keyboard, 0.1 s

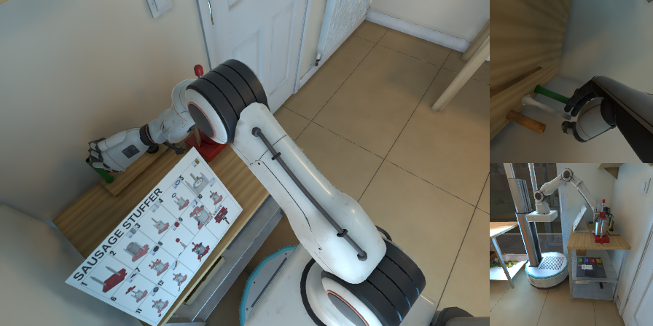R -504 702 487, -81 36 46, -49 1 -87, 22, tips 21 45 177, 33 88 178, 9 88 178, -14 57 94, -30 56 85. Base. Camera 1614, -4 86 52, 100 5 0

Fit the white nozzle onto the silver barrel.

> f2
